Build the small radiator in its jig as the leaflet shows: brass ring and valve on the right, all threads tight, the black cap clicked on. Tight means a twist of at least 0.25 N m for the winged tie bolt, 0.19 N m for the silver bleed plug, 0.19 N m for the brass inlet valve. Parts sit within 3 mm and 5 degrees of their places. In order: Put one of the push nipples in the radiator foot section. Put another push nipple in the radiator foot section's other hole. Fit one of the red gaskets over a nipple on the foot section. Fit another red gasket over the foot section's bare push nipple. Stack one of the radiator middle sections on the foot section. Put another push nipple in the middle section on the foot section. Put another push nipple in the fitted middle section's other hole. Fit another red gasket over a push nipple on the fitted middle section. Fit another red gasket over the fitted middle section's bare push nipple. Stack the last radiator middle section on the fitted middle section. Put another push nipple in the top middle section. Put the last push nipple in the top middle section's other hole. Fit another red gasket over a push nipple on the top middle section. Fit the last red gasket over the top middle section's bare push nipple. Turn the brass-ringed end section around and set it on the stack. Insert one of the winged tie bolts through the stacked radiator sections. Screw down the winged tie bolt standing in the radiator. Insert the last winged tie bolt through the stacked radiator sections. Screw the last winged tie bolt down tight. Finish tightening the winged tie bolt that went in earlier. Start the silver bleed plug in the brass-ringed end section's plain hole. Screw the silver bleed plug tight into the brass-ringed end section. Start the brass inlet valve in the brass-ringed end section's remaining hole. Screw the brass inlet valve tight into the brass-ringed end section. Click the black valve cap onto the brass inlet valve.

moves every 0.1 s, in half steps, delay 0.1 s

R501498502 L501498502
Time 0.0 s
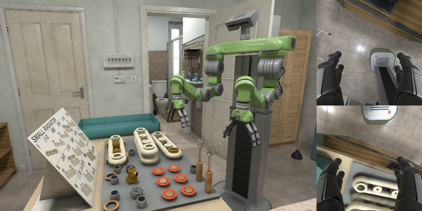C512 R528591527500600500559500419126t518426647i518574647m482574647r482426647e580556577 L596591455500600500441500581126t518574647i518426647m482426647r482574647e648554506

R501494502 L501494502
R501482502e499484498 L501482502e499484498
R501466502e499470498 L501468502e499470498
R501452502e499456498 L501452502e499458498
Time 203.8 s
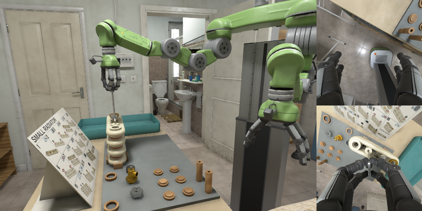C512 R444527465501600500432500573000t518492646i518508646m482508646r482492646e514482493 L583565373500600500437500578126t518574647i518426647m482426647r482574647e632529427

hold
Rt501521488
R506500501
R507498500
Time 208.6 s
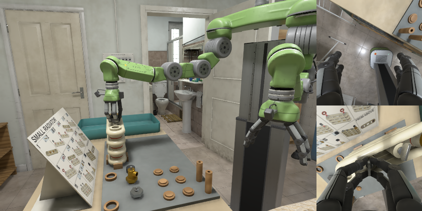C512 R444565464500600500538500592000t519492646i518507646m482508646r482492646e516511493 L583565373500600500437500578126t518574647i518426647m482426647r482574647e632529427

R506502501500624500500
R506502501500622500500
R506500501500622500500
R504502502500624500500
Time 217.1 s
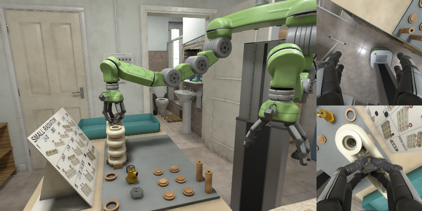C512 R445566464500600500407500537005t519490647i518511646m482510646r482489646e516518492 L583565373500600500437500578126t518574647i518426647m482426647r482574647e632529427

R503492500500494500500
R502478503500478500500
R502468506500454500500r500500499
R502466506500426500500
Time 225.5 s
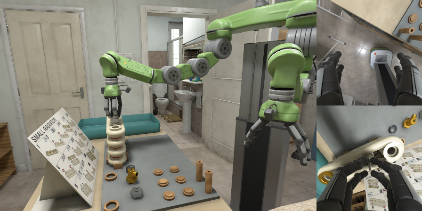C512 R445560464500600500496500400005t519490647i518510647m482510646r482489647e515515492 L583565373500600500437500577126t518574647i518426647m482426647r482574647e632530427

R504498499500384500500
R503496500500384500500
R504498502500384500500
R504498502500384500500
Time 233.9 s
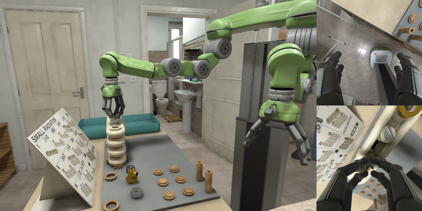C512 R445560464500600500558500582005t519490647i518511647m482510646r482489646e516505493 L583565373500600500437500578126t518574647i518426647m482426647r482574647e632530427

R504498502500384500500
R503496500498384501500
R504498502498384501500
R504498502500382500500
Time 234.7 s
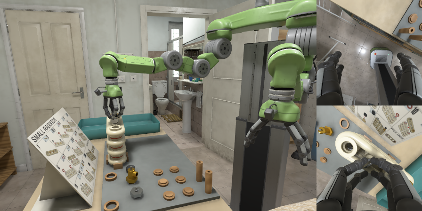C512 R445561464500600500418500557005t519490647i518511647m482510646r482490646e516496493 L583565373500600500437500578126t518574647i518426647m482426647r482574647e632530427

R504528502498496501500
R504526502500522500500
R501512502501546502500
R506504501501576502500
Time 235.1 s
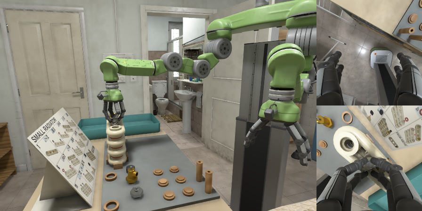C512 R445566464501600500416500554005t519490647i518510646m482510646r482490646e516500493 L583565373500600500437500578126t518574647i518426647m482426647r482574647e632530427

R506502501500598500500
R504500502500608500500
R504500502500610500500
R504500502500610500500
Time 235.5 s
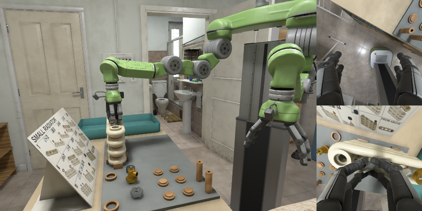C512 R445567464500600500470500595005t519490647i518510646m482510646r482490646e517505493 L583565373500600500437500578126t518574647i518426647m482426647r482574647e632530427

R506500501500608500500
R506498501500608500500
R506500501500610500500i500501501r500500501
R504498499500610500500
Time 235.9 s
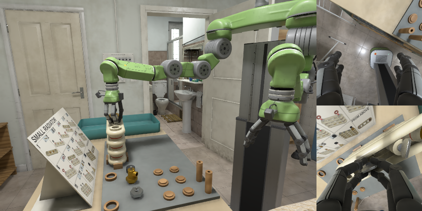C512 R445567464500600500537500593004t519490647i518509646m482510646r482490646e517508493 L583565373500600500437500578126t518574647i518426647m482426647r482574647e632530427

R504498499501610502500i500502501
R504498499501608502500
R506500501500608500500
R504500499500610500500i500503501r500500499
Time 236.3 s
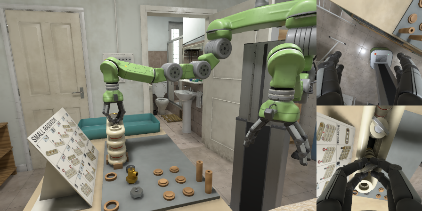C512 R445567464500600500592500540004t519490647i518509646m482510646r482490647e517512493 L583565373500600500437500578126t518574647i518426647m482426647r482574647e632530427

R504498499500608500500
R504498499500604500500i500504501
R503498500500592500500i500505501
R503498500500568500500
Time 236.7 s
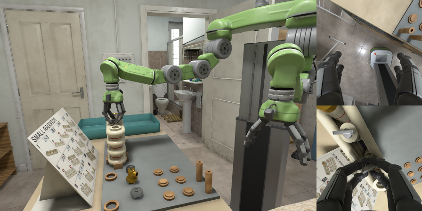C512 R445567464500600500594500466003t519490647i518508646m482510646r482490646e516514493 L583565373500600500437500578126t518574647i518426647m482426647r482574647e632530427

R506498501500544500500i500506502
R506498501500522500500r500498501
hold
Ri500507502
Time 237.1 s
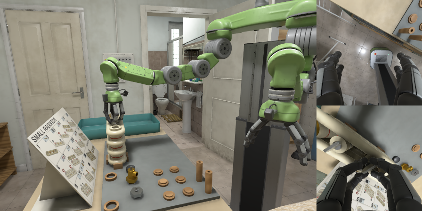C512 R445567464500600500577500436003t519490647i518508646m482510646r482490646e516515493 L583565373500600500437500578126t518574647i518426647m482426647r482574647e632530427

hold
R506498501500508500500i500507503
R506498501500520500500i500508503r500498501
R506498501500534500500
R506498501501554502500r500497501
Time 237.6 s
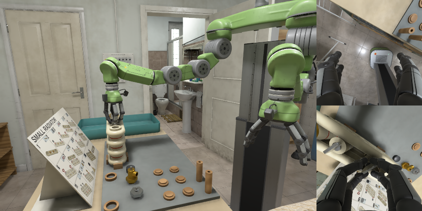C512 R445567464500600500574500432003t519490647i518509646m482510646r482490646e516515493 L583565373500600500437500578126t518574647i518426647m482426647r482574647e632530427

R506498501501570502500i500509502
R506498501500574500500
R506498501500568500500
R506498501500552500500i500510503r500496501
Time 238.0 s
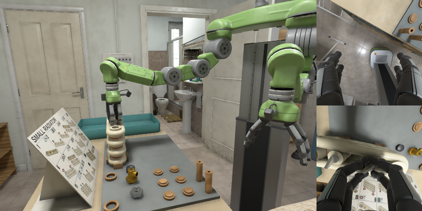C512 R444567464500600500535500406003t519490647i518509646m482510646r482491646e516517493 L583565373500600500437500578126t518574647i518426647m482426647r482574647e632530427

R506498501500534500500
R506498501500518500500i500510503
Rr500495502
Ri500511503r500494502
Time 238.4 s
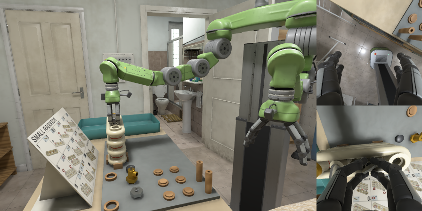C512 R444567464500600500517500402004t519490647i518509646m482510646r482491646e515517493 L583565373500600500437500578126t518574647i518426647m482426647r482574647e632530427

hold
R504496499500492500500
R504494499498452501500r500493502
R504486499498426501500i500511503
R506464501501446502500i500507502
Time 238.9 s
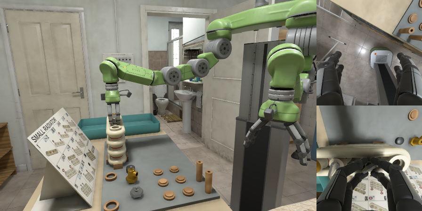C512 R445567464500600500532500405008t519490647i518513647m482510646r482489647e515516493 L583565373500600500437500578126t518574647i518426647m482426647r482574647e632530427

R505450504501466502500i500496499r500501500
R503458510500448500500i500492498r500504499
R498474518500418500500i500492498e493482507
R496486522500398500500r500503499e494488509
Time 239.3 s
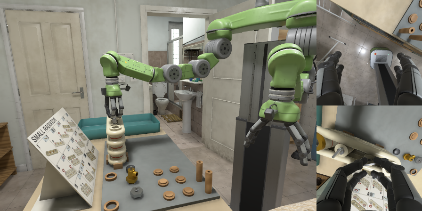C512 R445559465500600500571500430009t519490647i518514648m482510646r482487647e515512493 L583565373500600500437500578126t518574647i518426647m482426647r482574647e632530427

R497492524500390500500i500497499
R499494526500386500500
R499498526500386500500
R497498524500386500500
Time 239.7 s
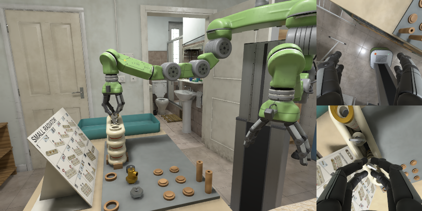C512 R443557469500600500600500491005t519490647i518511647m482510646r482489647e515510495 L583565373500600500437500578126t518574647i518426647m482426647r482574647e632530427

R499498523500386500500
R499500523501386502500
R499502526501386502500
R497500524500386500500
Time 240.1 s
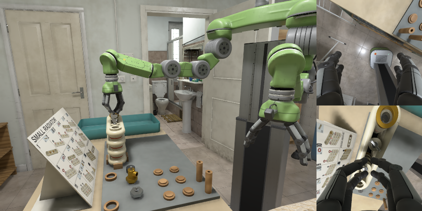C512 R442558475500600500567500574005t519490647i518511647m482510646r482489647e515507499 L583565373500600500437500578126t518574647i518426647m482426647r482574647e632530427

R497500524500386500500
R497502524500386500500
R499504526500386500500e497494512
R497504527498386501500e497498512
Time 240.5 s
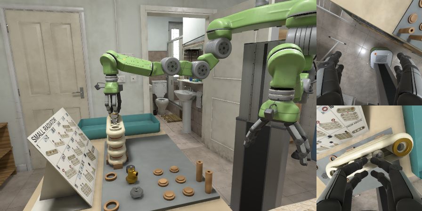C512 R441558479500600500502500600005t519490647i518511647m482510646r482489647e515503500 L583565373500600500437500578126t518574647i518426647m482426647r482574647e632530427

R498504528500392500500e495502513
R497506527500406500500e495500511
R498506521500430500500e496496508
R501502512500462500500e498492504
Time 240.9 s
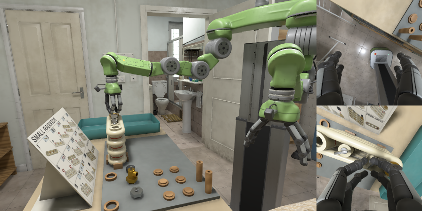C512 R440560485500600500433500574005t519490647i518511647m482510646r482489647e515504503 L583565373500600500437500578126t518574647i518426647m482426647r482574647e632530427

Re498494501
hold
hold
hold
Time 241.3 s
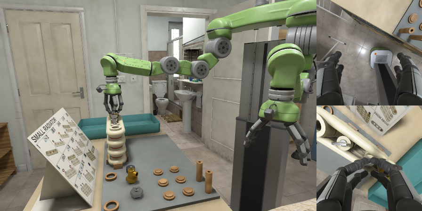C512 R439560486500600500421500562005t519490647i518511647m482510646r482489647e515503504 L583565373500600500437500578126t518574647i518426647m482426647r482574647e632529427

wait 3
R503516500
R503534500500504500500
R503532500500520500500
R503516500498542501500
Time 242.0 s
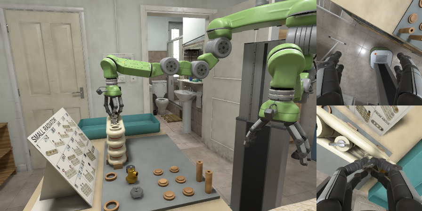C512 R439565486501600500423500564005t519490647i518510646m482510646r482489647e514505504 L583565373500600500437500578126t518574647i518426647m482426647r482574647e632529427

R504508502500572503500
R504502502501596502500
R506500501500608500500i500502501
R506498501500612500500
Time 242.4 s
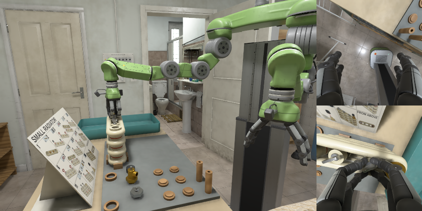C512 R439566486500600500459500591004t519490647i518509646m482510646r482489647e515509504 L583565373500600500437500578126t518574647i518426647m482426647r482574647e632529427

R504500502500614500500
R504498499500612500500
R504498499500612500500
R504496499500612500500
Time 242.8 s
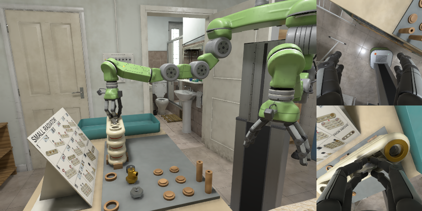C512 R439567486500600500537500593005t519490647i518510647m482510646r482489647e514512504 L583565373500600500437500578126t518574647i518426647m482426647r482574647e632529427

R504498499500612500500
R504498499500612500500i500502500
R504498499500612500500
R503498500500612500500
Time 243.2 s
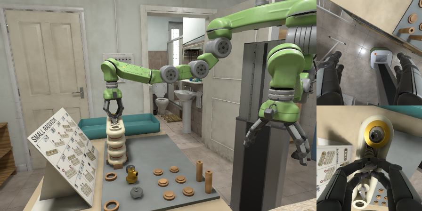C512 R439567486500600500596500528005t519490647i518510646m482510646r482489647e514516504 L583565373500600500437500578126t518574647i518426647m482426647r482574647e632529427

R503496500501612502500
R506496501500612500500i500502501
R506498501500612500500
R503498500500612500500
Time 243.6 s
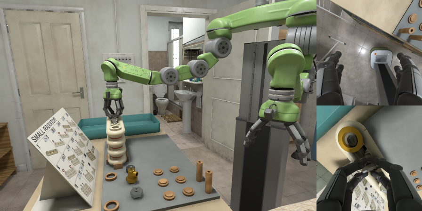C512 R439567486500600500592500460006t519490647i518511646m482510646r482489647e514517504 L583565373500600500437500578126t518574647i518426647m482426647r482574647e632529427

R503498500500608500500
R504498502500598500500i500499500
R504498502500574500500
R506498501500548500500
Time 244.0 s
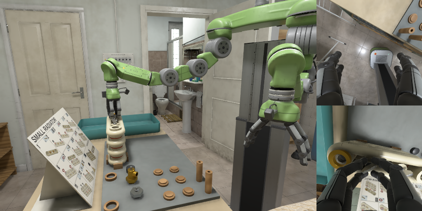C512 R439567486500600500538500408006t519490647i518512647m482510646r482490647e513519504 L583565373500600500437500578126t518574647i518426647m482426647r482574647e632529427

R506498501500524500500
R506498501500510500500r500499500
hold
hold
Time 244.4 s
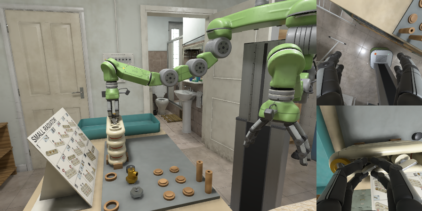C512 R439567486500600500517500401006t519490647i518511647m482510646r482490646e513519504 L583565373500600500437500578126t518574647i518426647m482426647r482574647e632529427

R506496501500516500500
R506496501500534500500
R506498501500554500500i500499499r500498500
R506498501500566500500
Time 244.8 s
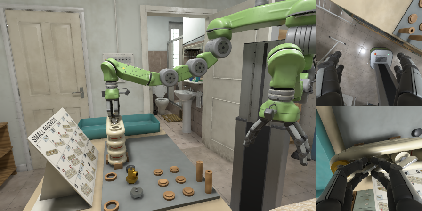C512 R439567486500600500506500400006t519490647i518511647m482510646r482490646e513519504 L583565373500600500437500578126t518574647i518426647m482426647r482574647e632529427

R506496501500556500500
R506496501500540500500
R506496501501522502500r500497501
Rr500497502
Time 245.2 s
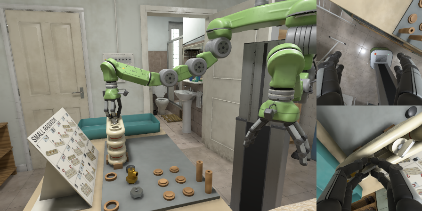C512 R439567486501600500470500405005t519490647i518511646m482510646r482491646e513519504 L583565373500600500437500578126t518574647i518426647m482426647r482574647e632529427

hold
hold
R506494501500466500500r500496501
R506486501500434500500i500499500
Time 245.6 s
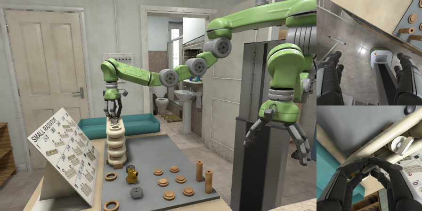C512 R439567486500600500467500406005t519490647i518511646m482510646r482491646e513519503 L583565373500600500437500578126t518574647i518426647m482426647r482574647e632529427

R506466501500448500500
R506444501500480500500r500499500
R503430500500496500500i500500501r500502499
R503432500i500501500
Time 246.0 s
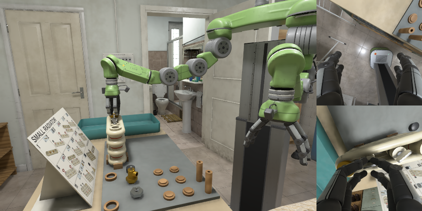C512 R439561486500600500498500400005t519490647i518510646m482510646r482487647e513517503 L583565373500600500437500578126t518574647i518426647m482426647r482574647e632529427

R503454500
Rr500501500
hold
hold
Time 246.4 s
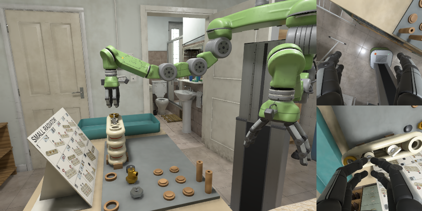C512 R439552486500600500498500400005t519490647i518511646m482510646r482489646e511511503 L583565373500600500437500578126t518574647i518426647m482426647r482574647e632529427

B503501500
B511503500
B523506500
B534508500
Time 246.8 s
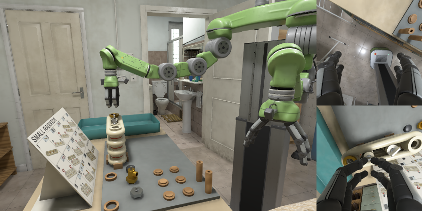C512 R439552485500600500498500400005t519490647i518511646m482510646r482489647e510511502 L582565373500600500437500578126t518574647i518426647m482426647r482574647e631529425

B541510500
B544512500
B543512501
B538510501
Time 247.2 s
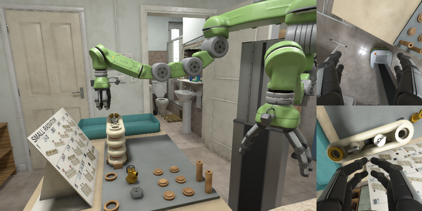C512 R428552471500600500498500400005t519490647i518511646m482510646r482489647e500511488 L572565359500600500437500577126t518574647i518426647m482426647r482574647e621530412

B528507500
B516504500
hold
hold
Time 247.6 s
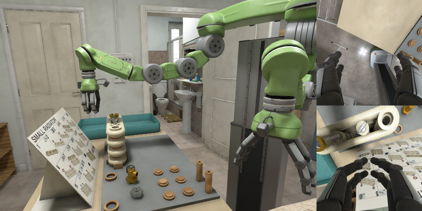C512 R420552460500600501499501400005t519490647i518511646m482510646r482489647e493512478 L564565347500600500437500577126t518574647i518426647m482426647r482574647e615529402

hold
hold
hold
hold
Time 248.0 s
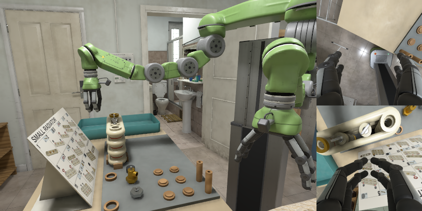C512 R422551462500600500499500400005t519490647i518511646m482510646r482489647e493511478 L566565350500600500437500577126t518574647i518426647m482426647r482574647e614529402

hold
hold
hold
R530494476500486500500t500498500i500502500m500502500r500498500
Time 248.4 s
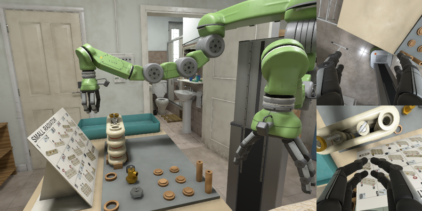C512 R421552460500600500499500400005t519490647i518511646m482510646r482489647e493511478 L565565348500600500437500577126t518574647i518426647m482426647r482574647e614529402

R551496444500468500500t500492500i500507500m500508500r500493500
R569510414500450500500t500487500i500513500m500513500r500487500
R578526400500438500500t500484500i500516500m500516500r500484500
R583540396500430500500
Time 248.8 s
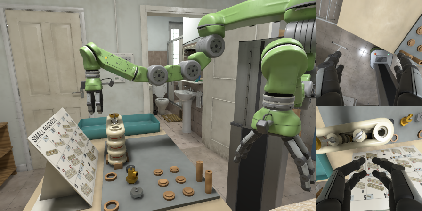C512 R429552451500600500519500402019t519482647i518517646m482517646r482483647e499515473 L565565349500600500437500577126t518574647i518426647m482426647r482574647e614529402

R584546401499424498500
R583552406499420498500
R580558409499420498500
R575562409500420500500
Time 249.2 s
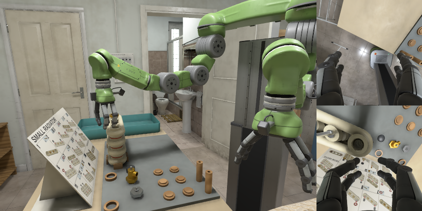C512 R446562430500600500566500425042t519471647i518528646m482528647r482472647e510524465 L565565348500600500437500577126t518574647i518426647m482426647r482574647e614529402

R575564409500422500500
R574568410499424498500
R573574413499428498500
R570576416497434500500
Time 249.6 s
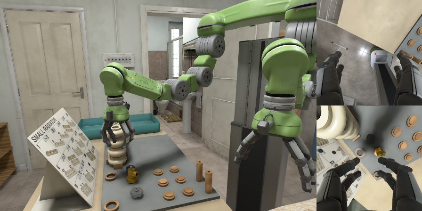C512 R461576411500600501596500473042t519471647i518529646m482529647r482471647e520531458 L565565348500600500437500577126t518574647i518426647m482426647r482574647e614529402

R567578422498442501500
R557572435498454501500
R544560451497468500500
R521534475496484501500
